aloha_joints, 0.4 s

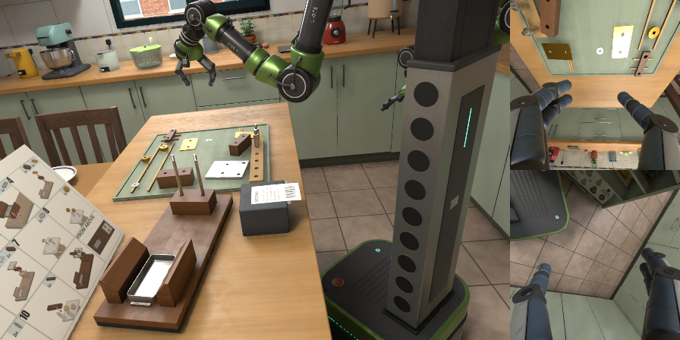R joints 3 -53 126 0 -88 0, 152 -225 855, 42 -2 -91, 91 -5 42, 126, tips 0 -75 146, 12 74 147, -12 74 147. L joints 27 10 120 5 -86 -155, 533 390 1101, 24 -25 -94, 73 68 0, 66, tips 0 42 146, 12 -41 147, -12 -41 147. Torso joints 738. Base. Camera -551 964 1386, 72 -50 -47, -62 -78 -11
[0.478, 0.177, 2.102, 0.083, -1.509, -2.710, 0.52, 0.000, 0.042, 0.146, 0.012, -0.041, 0.147, -0.012, -0.041, 0.147, 0.047, -0.923, 2.201, 0.001, -1.542, 0.001, 1.00, 0.000, -0.075, 0.146, 0.012, 0.074, 0.147, -0.012, 0.074, 0.147, 0.738, 0.000, 0.000, 0.000]

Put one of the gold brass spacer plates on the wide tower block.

[0.481, 0.176, 2.104, 0.087, -1.509, -2.712, 0.53, 0.000, 0.042, 0.146, 0.012, -0.041, 0.147, -0.012, -0.041, 0.147, 0.029, -0.926, 2.202, 0.004, -1.539, 0.020, 1.00, 0.000, -0.075, 0.146, 0.012, 0.074, 0.147, -0.012, 0.074, 0.147, 0.738, 0.015, -0.013, 0.000]
